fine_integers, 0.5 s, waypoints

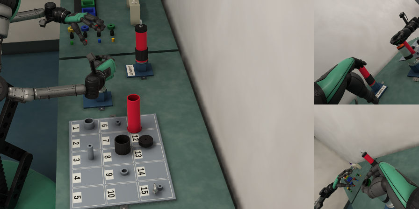R 307 -379 189, 45 88 -13, 89 -46 -2, 7, tips 15 31 124, 15 62 125, 6 44 65, -10 42 57, -22 41 52. L 477 -207 159, 10 -71 -70, -9 70 -71, 96, tips 15 12 123, 21 -106 124, 4 -106 125, -12 -107 122, -28 -104 102. Base. Camera -990 -1535 1184, 68 46 -58, 56 -83 0
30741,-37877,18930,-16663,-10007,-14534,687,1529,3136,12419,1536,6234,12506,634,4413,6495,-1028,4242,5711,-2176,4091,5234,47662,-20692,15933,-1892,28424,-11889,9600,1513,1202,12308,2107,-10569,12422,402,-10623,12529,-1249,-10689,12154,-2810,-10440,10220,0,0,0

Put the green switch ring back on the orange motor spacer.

30688,-38006,17578,-16664,-10005,-14534,0,1578,3881,12217,1609,5528,12287,626,4414,6485,-1046,4268,5694,-2141,4088,5229,47661,-20691,15940,-1892,28423,-11891,9600,1513,1202,12308,2107,-10569,12422,402,-10623,12529,-1249,-10689,12155,-2810,-10440,10220,8,12,1
